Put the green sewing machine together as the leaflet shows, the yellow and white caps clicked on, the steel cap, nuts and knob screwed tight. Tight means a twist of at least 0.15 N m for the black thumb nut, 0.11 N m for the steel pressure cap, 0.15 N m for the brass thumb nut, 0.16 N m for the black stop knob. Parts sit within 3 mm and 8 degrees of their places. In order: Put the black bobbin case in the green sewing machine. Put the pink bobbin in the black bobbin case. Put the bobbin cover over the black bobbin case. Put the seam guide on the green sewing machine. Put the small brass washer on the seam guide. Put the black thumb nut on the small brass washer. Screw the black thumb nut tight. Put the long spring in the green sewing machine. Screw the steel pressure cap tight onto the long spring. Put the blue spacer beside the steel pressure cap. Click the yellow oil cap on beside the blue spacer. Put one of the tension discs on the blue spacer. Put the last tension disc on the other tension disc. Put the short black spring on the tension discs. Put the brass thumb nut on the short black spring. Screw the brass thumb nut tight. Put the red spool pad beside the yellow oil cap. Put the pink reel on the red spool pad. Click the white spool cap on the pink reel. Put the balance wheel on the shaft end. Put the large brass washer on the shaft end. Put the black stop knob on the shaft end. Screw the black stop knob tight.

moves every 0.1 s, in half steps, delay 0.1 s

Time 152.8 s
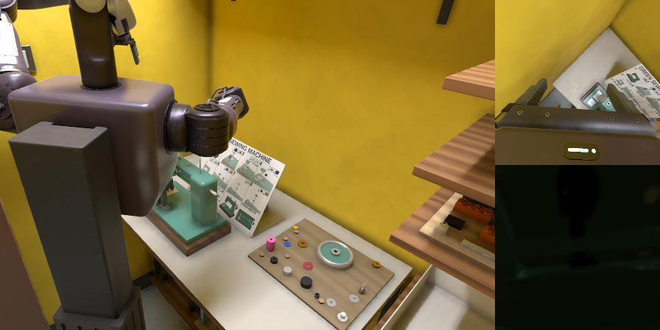C529 R428688503501600500569500427018e492583494 L385571564505592538599499489110e343518473

hold
R501498498
R498488496
R495474490
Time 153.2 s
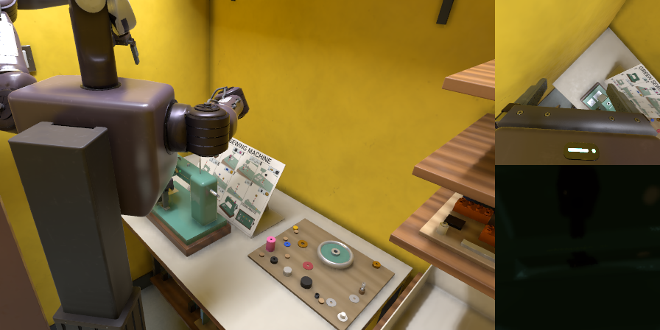C529 R428688503501600500569500427037e492582493 L385571564505592538599499489110e343518473

R494466468500504500500
R499466445500510500500
R521476426500520500500
R543488414500528500500
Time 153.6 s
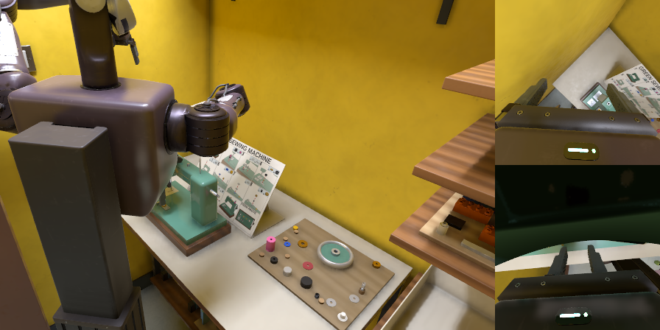C529 R427681497501600500566500425037e493580494 L385571564505592538599499489110e343518473

R555494410500530500500
R558498409500532500500
R561500411500532500500
R567504414500532500500
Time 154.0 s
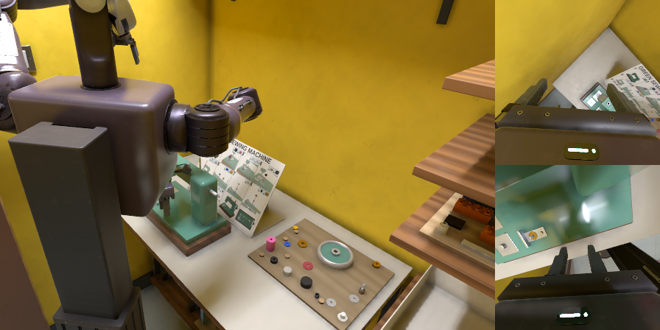C529 R438680478501600500547500412037e503582491 L385571564505592538599499489110e343518474

R572510420500534500500
R575516427500534500500
R582524438500534500500
R588532452500532500500e598508432
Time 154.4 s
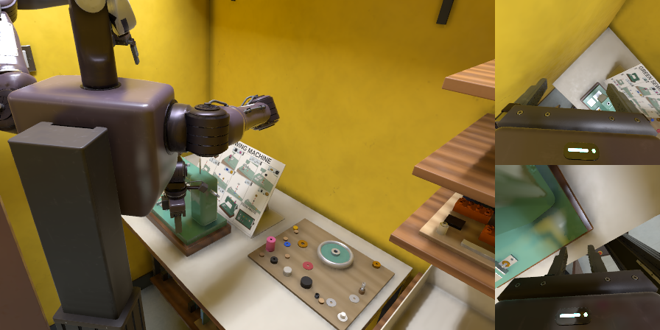C529 R454682460501600501523501403037e517586484 L385571564505592538599499489110e343518474

R593538469499530502500e609492408
R595538482499530502500e610482387
R599530490500528500500e600476369
R602522492500526500500
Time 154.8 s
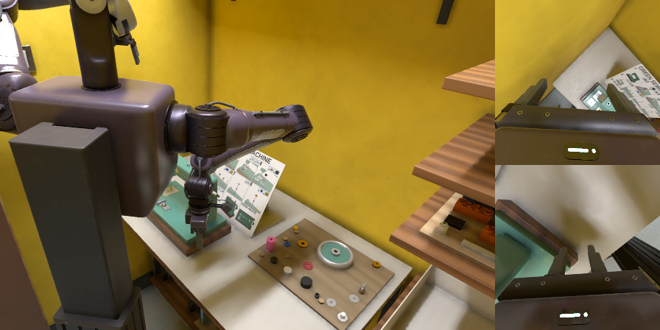C529 R474690453500600500499500400037e540586465 L385571564505592538599499489110e343518474

R601512494500526500500
R599504494500526500500e545482332
R600496495500524500500
R606492494501524498500
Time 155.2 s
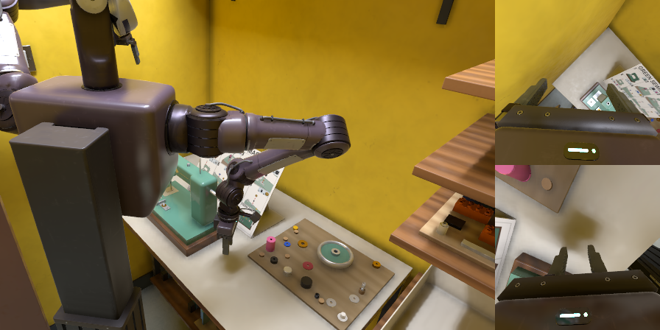C529 R496693452499600500479500402037e555580429 L386571564505592538599499489110e343519474

R605486498501524498500e494474394
R604484497498524499500e490472427
R595494496498522499500e489480450
R581508500501518498500e494494468
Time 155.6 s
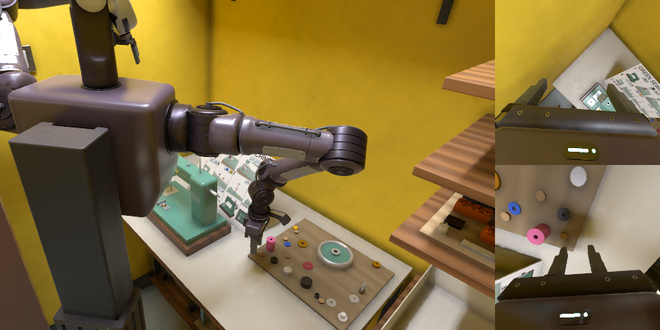C529 R520691452500600500462500408037e554575403 L385571564505592538599499489110e343518474

R554518501501512498500
R524524499
R507518497
hold
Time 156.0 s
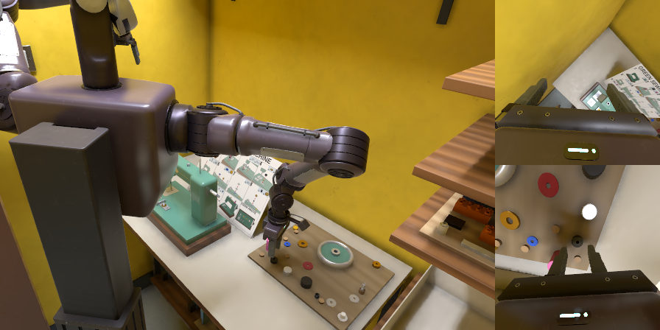C529 R533694452500600500453500412037e554574400 L386571564505592538599499489110e343518474

hold
hold
hold
hold
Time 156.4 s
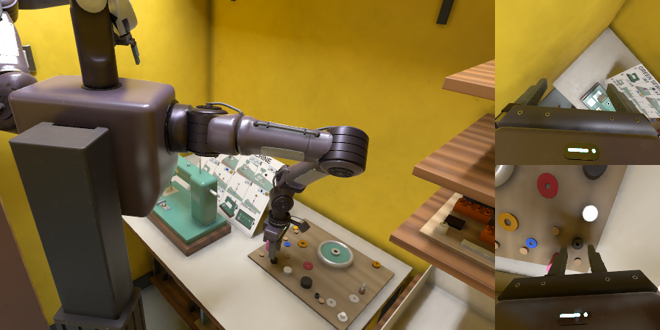C529 R533695452500600500453500412037e554574401 L385571564505592538599499489110e343518474

R496498500
R494498501
hold
hold
hold
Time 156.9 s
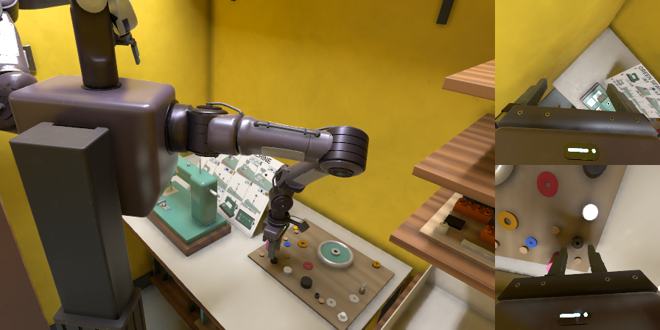C529 R532695452500600500453500412037e554574401 L386571564505592538599499489110e343518474

R497512498
R497524498
R499528497
R499524497
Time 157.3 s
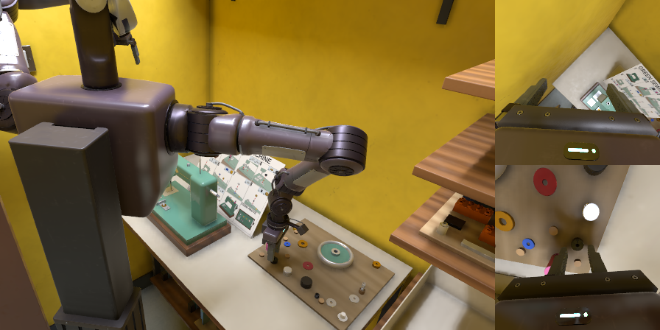C529 R532700452500600500453500412037e555575405 L385571564505592538599499489110e343518474

R497514498
R497504498
hold
hold
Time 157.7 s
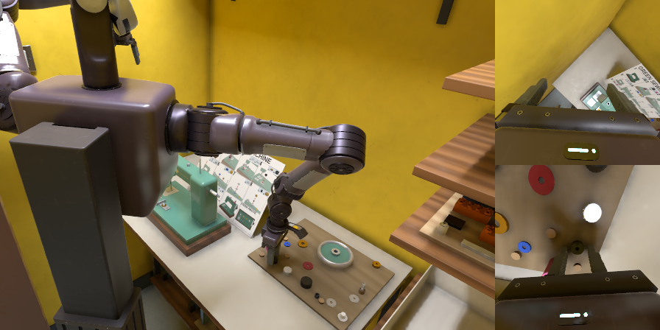C529 R532702452500600500453500412037e555576407 L386571564505592538599499489110e343518474

R498498499500502500463
R498498499
hold
hold
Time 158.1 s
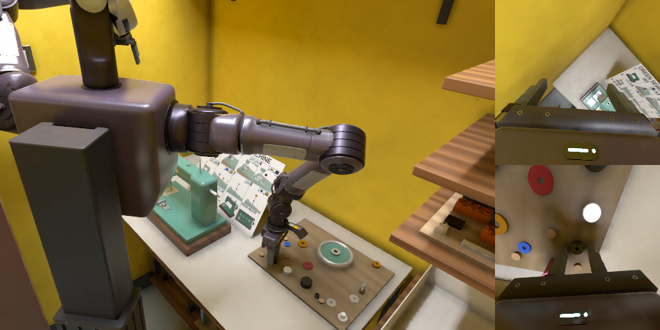C529 R532702452500600500453500412035e555576407 L386571564505592538599499489110e343518474

hold
hold
R498496499
R498484499
R497468498500498500500
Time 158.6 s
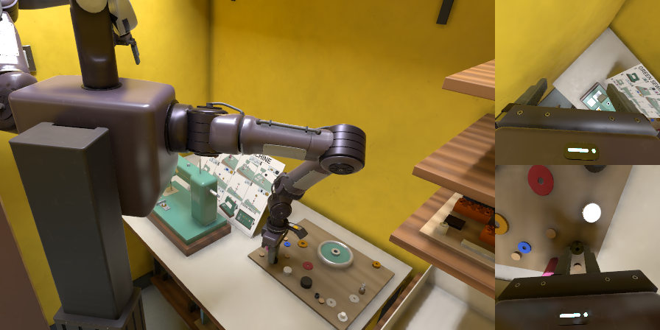C529 R532701452500600500453500412022e555575406 L386571564505592538599499489110e343518474

R487450499502494501500
R471442498500490500500
R444462498500482500500
R419490501500474500500
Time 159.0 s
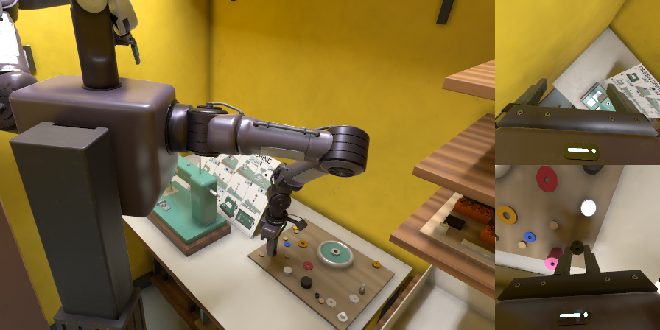C529 R529692452500600500456500410022e553573400 L386571564505592538599499489110e343518474

R402510501500468500500
R396518500500464500500
R392516498500464500500
R392510498500464500500
